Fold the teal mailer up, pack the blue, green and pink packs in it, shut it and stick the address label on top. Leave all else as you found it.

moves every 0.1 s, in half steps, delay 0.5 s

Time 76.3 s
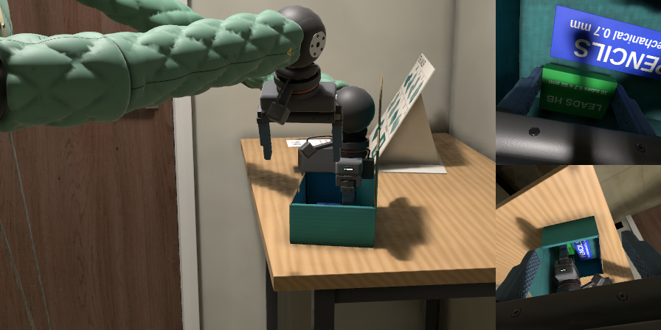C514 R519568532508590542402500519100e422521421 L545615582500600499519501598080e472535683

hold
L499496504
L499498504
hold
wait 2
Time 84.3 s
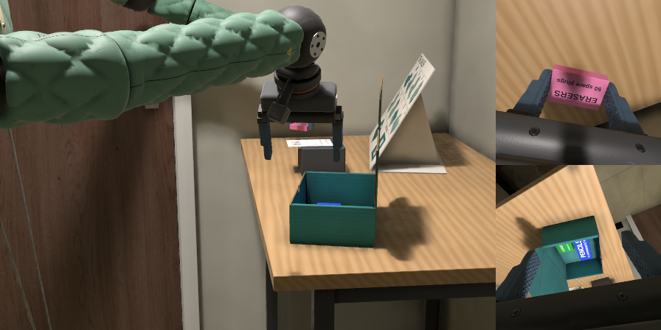C514 R519568532508591542402500519100e422521421 L535600772500600500421500561061e417500759

L509496358499526502500e543526474
L508496359500526500500
L509494358500526500500
L508494356500526500500
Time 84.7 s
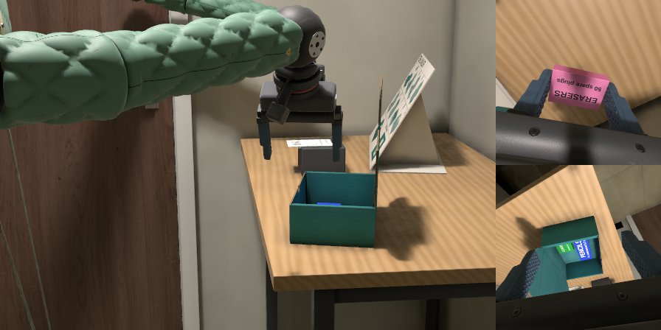C514 R519568532508590542402500519100e422521421 L537588753500600500430500571061e414494761

L511496359498526499500
L512496362498526499500e562538453
L512496357500526500500e567538447
L509494358500526500500e567540442
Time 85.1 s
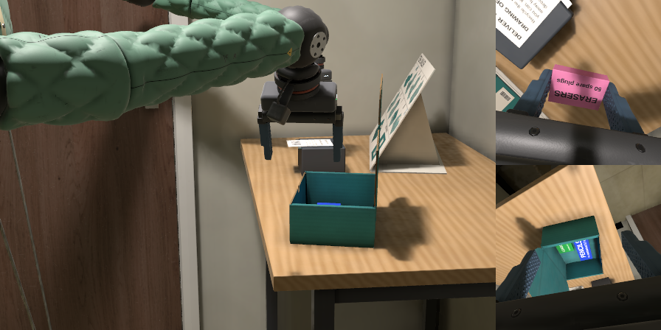C514 R519568532508591542402500519100e422521421 L539588720500600501446500584061e422499757

L508496359499526502500e568540438
L509494362500526500500e572538433
L508494359500528500500e572536428
L509496358498528499500e574534422
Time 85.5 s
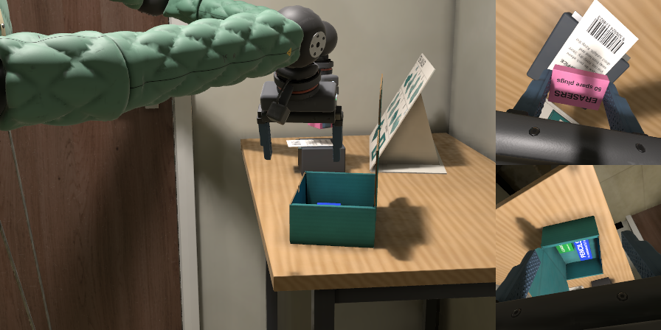C514 R519568532508591542402500519100e422521421 L542587691500600500463500593061e432505749

L511496359498526499500
L509496358500526500500
L510494360500526500500
L511494356500526500500
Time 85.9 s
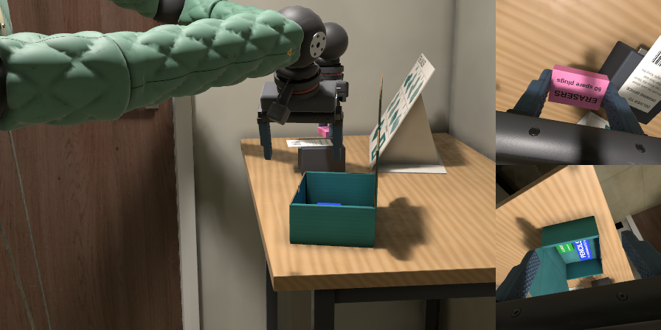C514 R519568532508591542402500519100e422521421 L544587666500600500478500598061e441510741

L509498365500524500500e567526398
L508516374501524498500e561524399
L506538394500520497500e548528407
L501568432498512499500
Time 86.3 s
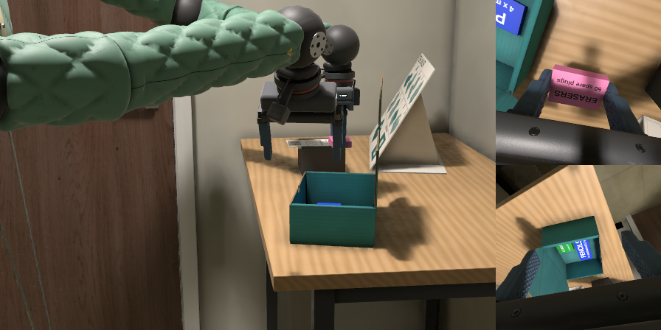C514 R519568532508591542402500519100e423521421 L547587637500600500498500600061e453516727

L500586476
L498592499500502500500
L498584503
L498566503
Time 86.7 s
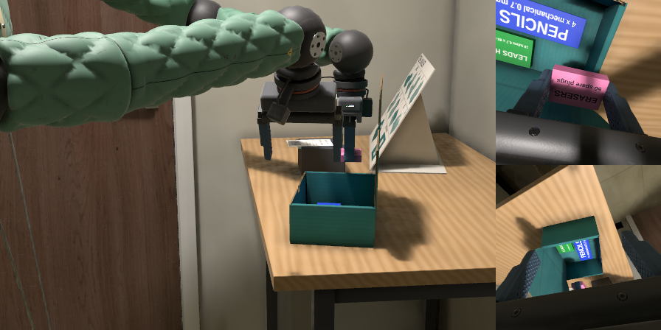C514 R519568532508590542402500519100e423521421 L549590610500600500515500599061e466520709

L496546502
L498522499
hold
hold
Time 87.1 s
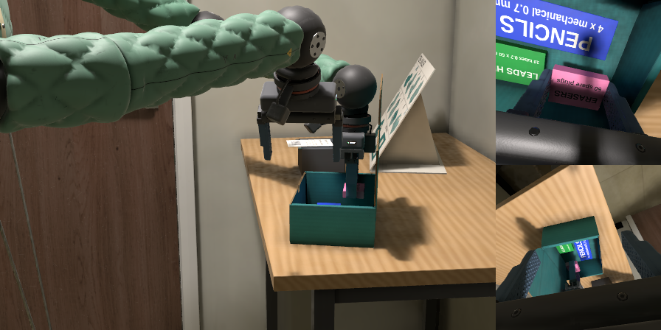C514 R519568532508590542402500519100e422521421 L549607604500600500519500598061e467528700

hold
hold
hold
L499498502
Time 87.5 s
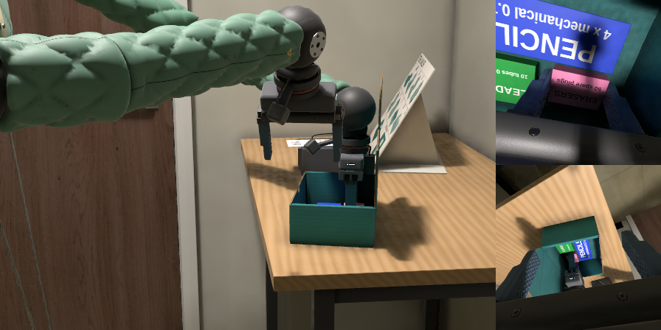C514 R519568532508590542402500519100e422521421 L549616604500600500519500598061e466533697

hold
L499498502
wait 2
R522486513480500503477 L497496500500500500509
R551472528461500507460 L497490500
R582458547447500509460e645438614 L500460503e513482495
R597460553443500511460 L499424504
R605468556457500509480 L497384508500502500500
R605484556474500506500 L494364513500510500489
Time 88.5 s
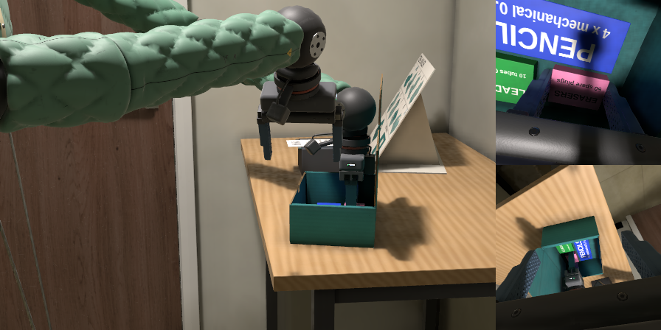C514 R519568532508590542402500519100e422521421 L549616605500600500519500598061e466533697

R585496543 L486362537500532500500e507438542
R558500529497500500500 L479378561500556500478
R529498511 L474392582500572500500
L475406588500580500493
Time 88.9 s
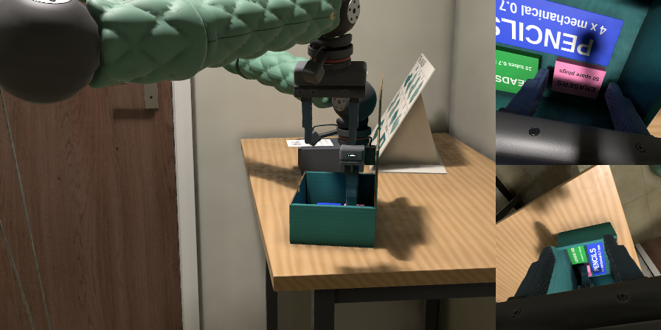C514 R533562539502599512402499518060e446511439 L550609605500600500519500598070e467529699

R498498499 L487418584502582501500
L508430569502584501500
L540452538500582503500e521464491
L568470514500582503500
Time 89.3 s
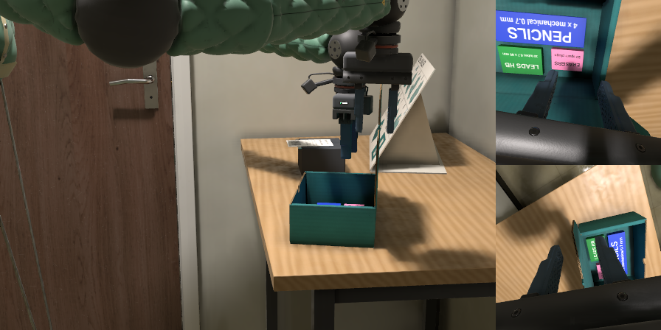C514 R551561549498600500402498519041e461506459 L548583612500600500539500592048e467517710

L584478495500582503500
L582484494502576501500
L567482495500564500500
R496494499 L546486498500548500500
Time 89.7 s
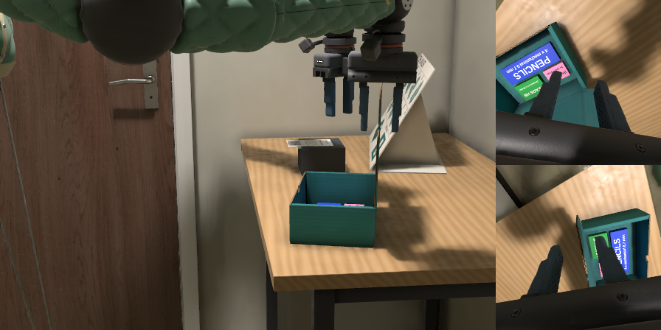C514 R553561549498600500402498519041e461506461 L545567629500600500583500556041e461505724

L523488499498526499500
hold
L498498499501500498500
hold
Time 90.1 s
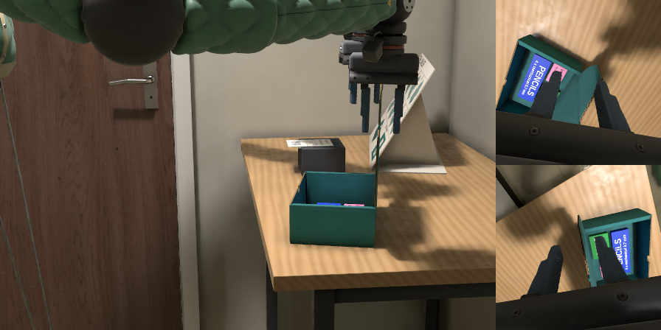C514 R553561549498600500402498518041e462506461 L563562630498600500600502497041e470500715

hold
hold
hold
hold
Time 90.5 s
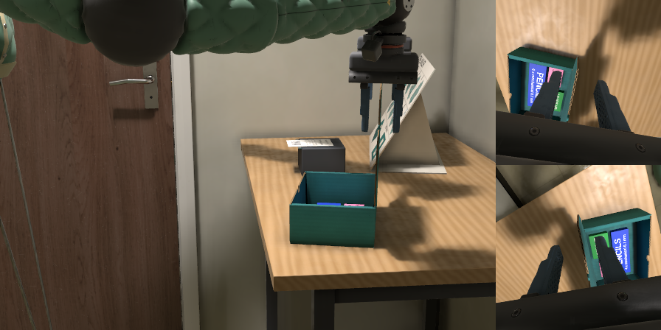C514 R553561549498600500402498518041e461506461 L568561630498600500598502481041e471499713

L495496497
hold
hold
hold
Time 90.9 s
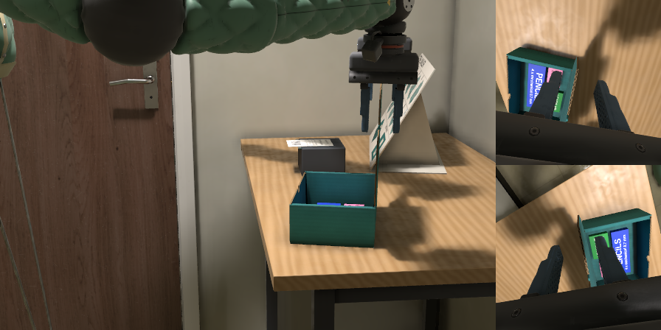C514 R553561549498600500402498519041e461506461 L568561630498600500598502481041e472499712

R495514497 L496512495
R492532494500500497500 L493530493500500497500
R490546493 L493544493
R492544494500500497500e500520514 L493546495500500497500e505522482
R495538497 L495538497
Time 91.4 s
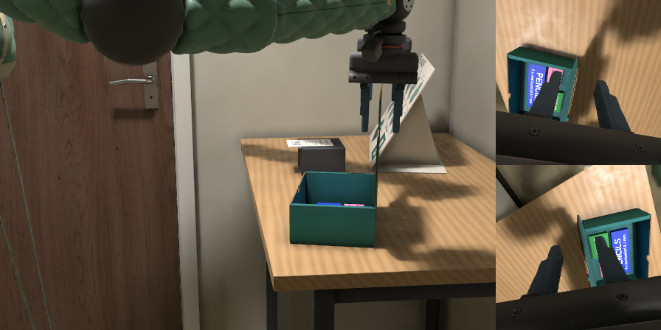C514 R553561549498600500402498519041e461506461 L568561630498600500598502481041e472500712

R497528498500500497460 L496528499501500498460
R497514498 L497512498
hold
L497496498
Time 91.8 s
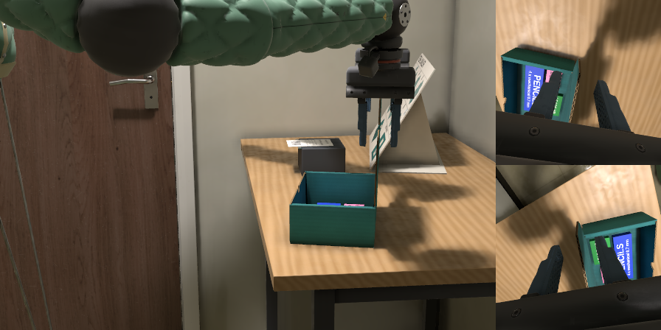C514 R552570548500600500402500518041e460509460 L567569629500600500598500481041e471503712

hold
L498496499
R498496499500502500500 L498496499500498500500
R493496500500512500500 L494496498500490500500
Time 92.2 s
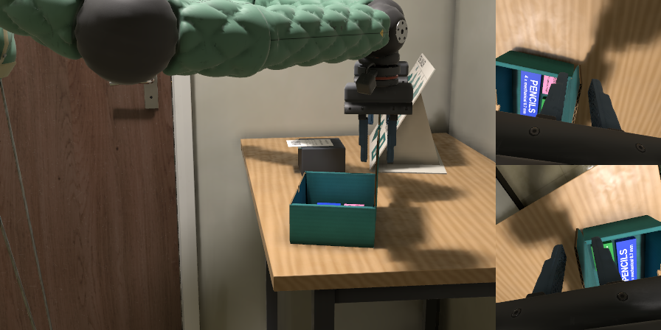C514 R552574548501600499402501518022e459511460 L567574629500600500598500481016e471504712

R486498502500524500500 L486496500500476500500
R477498506500546500500 L474496499498454499500
R469498513500564500500 L466496496498436499500
R465498519500580500500e497526515 L461496490499420502500e495516497
R466498525500588500500 L460496484499412502500
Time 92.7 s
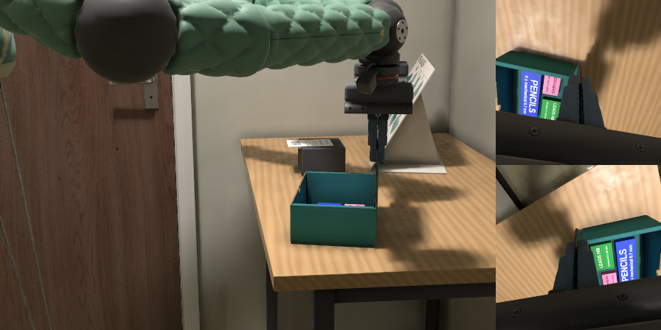C514 R552574548500600500402500519002e459511460 L567574629500600500598500482002e471504712

R469498530500592500500 L460496477499408502500
R473498535501590498500 L463498472498410499500
R478500538502590497500 L464500468497410498500
R481502541500586493500e501534537 L467500467496414495500e498526489
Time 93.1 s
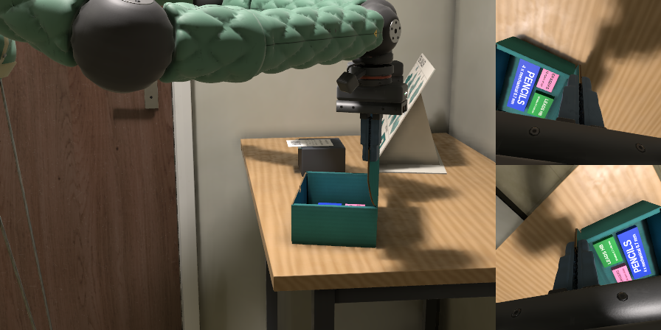C514 R548574550500600500412501547002e458514459 L563574629501600500599499511002e468506714

R478506538501576484500e498532528 L467506470492426487500e490526500
R476512534501566474500 L465510473490436476500e478530511
R470520528499548463500 L461520482485450465500e462536527
R466528520498534454500 L459526488484466457500e449536538
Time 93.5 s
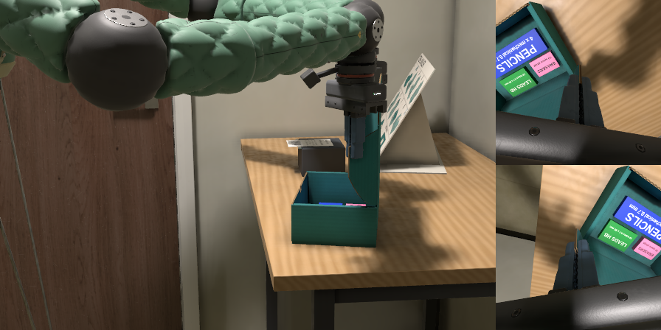C514 R542574555501600499456501590002e456520461 L556574625501600500574499567002e466509716

R462538512496518446500 L460536498485482448500e438536547
R464544506491506443500 L463542501486494444500
R466550503490500441500 L468548504489500443500
R472552502489500443500 L472548505489500443500
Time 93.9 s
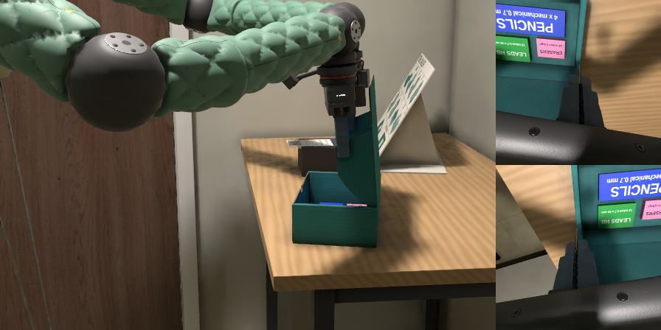C514 R539575563511599498510501599002e454527464 L549575620511599498528499596002e462514719

R479548502491500447500 L479546502490500449500
R484544501492500455500e475536504 L484542501492500455500
R491530499494500467500 L490528500495500469500
R494520498496500478500 L493518500498500479500
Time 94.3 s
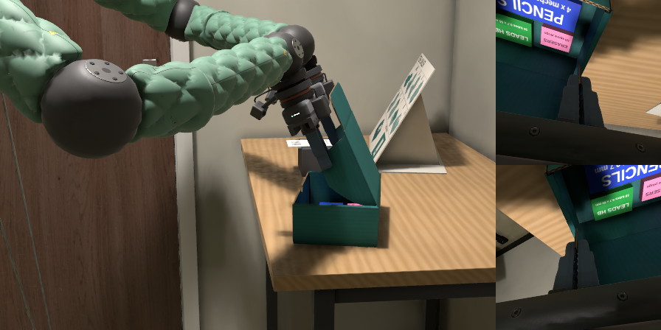C514 R532582567545589491525497597002e447535460 L542582619545589492512503599002e449520729

R497510498498500489500 L497508498498500489500
hold
hold
hold
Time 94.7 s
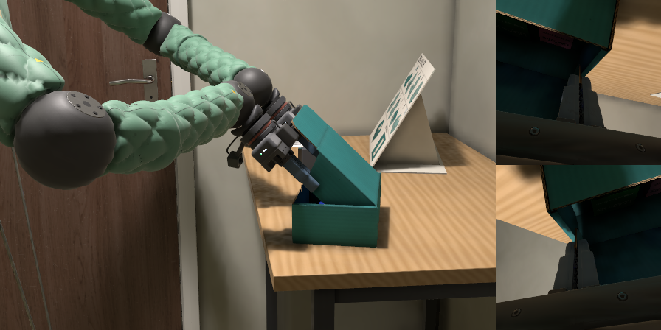C514 R528592568573567486524495597002e440543459 L537592620573566486514505599002e435530735

L498496499500500500514
hold
hold
hold
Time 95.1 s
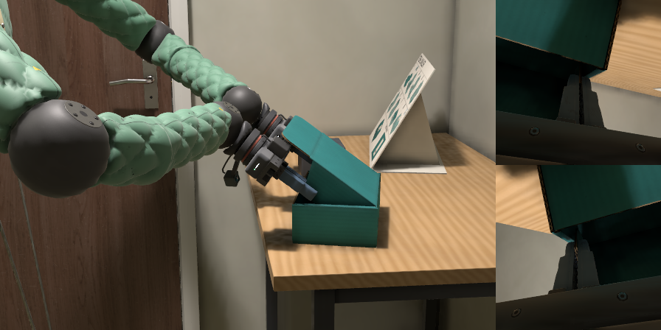C514 R527595568579559484523495597002e439545459 L537595620580558484515506599002e431534735

L482486502
L457464509502500501500e493476520
R497498498 L457450523508512510500
L486450544516530523500
L516454558520542534500
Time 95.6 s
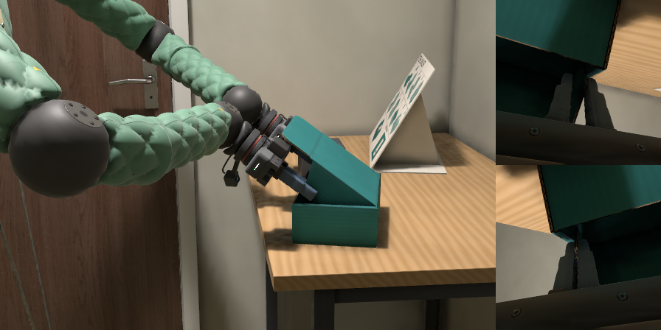C514 R527595568579559484523495597002e439545459 L537595620580558484515506599016e431534735

L531462561521544537500
L537464558521546537500
L548468553522548535500
L555472541525550534500
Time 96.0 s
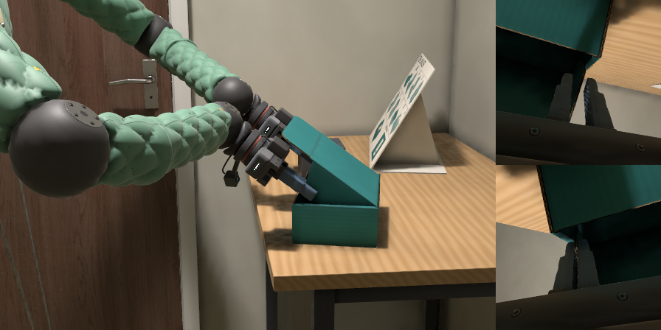C514 R527595568579559484523495597002e439545459 L531590622578561483518504598016e430529740

L562482524529554532494
L573494493532560527500
L588504472534566524491
L594510456535568520500e627504372
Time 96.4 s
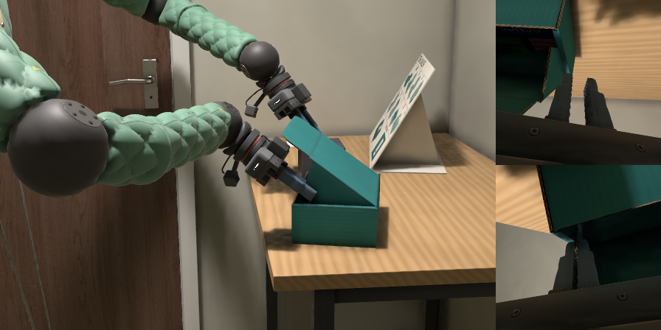C514 R527595568579559484523495597002e439545459 L536582634554580474546498589016e434507747

L593510451535568517495e624502358
L585512435534568514500e620502343
L562518419531560512500e599510345
L524522392520548507500e576514363
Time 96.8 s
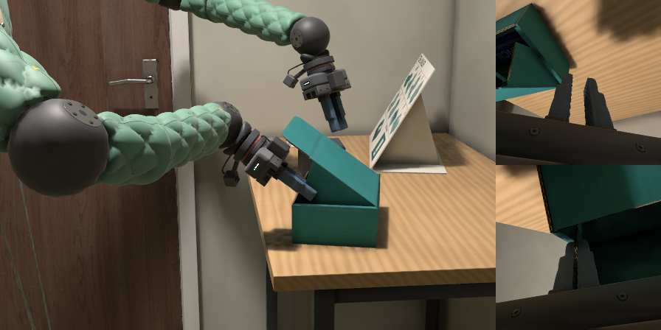C514 R527595568579559484523495597002e439545459 L550579639525594476576496565010e448499739

L488528374509536501500e551526389
L470530369503528500500e536532403
L468536372501524498500e532536403
L471554384501520498500e527540402
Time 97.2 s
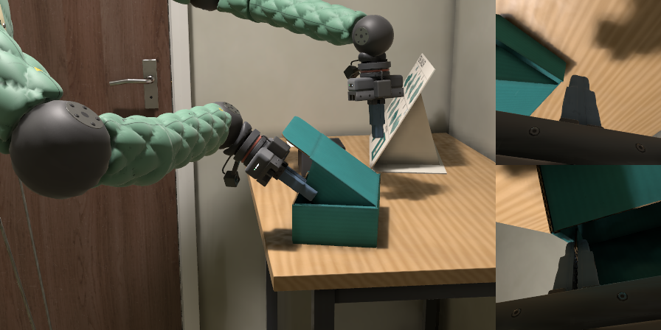C514 R527595568580559484523495597002e439545459 L569582630504600492598498521000e471499714

L473578406500516500500e518550408
L480594449500508500500e505558430
L486588485e495554455
L482564502
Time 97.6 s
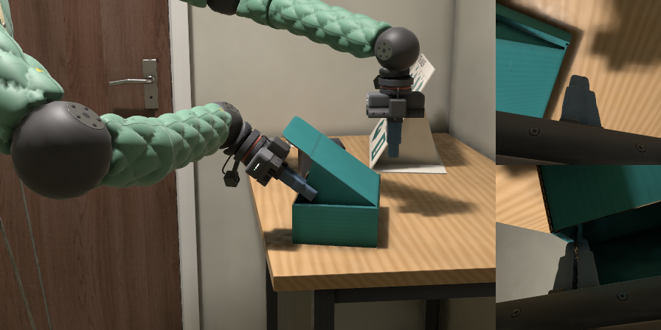C514 R527595568579559484523495597002e439545459 L570588606499600500600501492000e482502693

L480536503
L486510502
R498498499500500500514
L496500499
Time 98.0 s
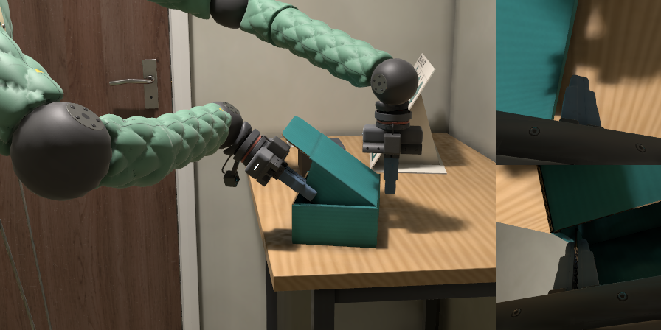C514 R527595568579559484523495597002e439546460 L566603587499600500598501481000e485510679

hold
hold
R490490500
R465472505
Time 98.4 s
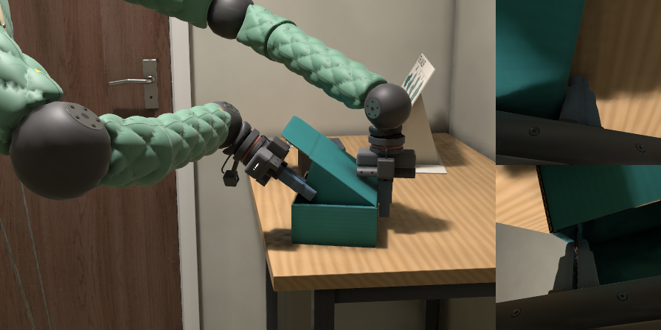C514 R527595568579559485523495597002e439546459 L563612588500600500598500481000e484514678

R440454512493494500500e505488493
R432444521472480505500e527464497
R437442527449462510505e551436504
R451448532429448514500e570414515
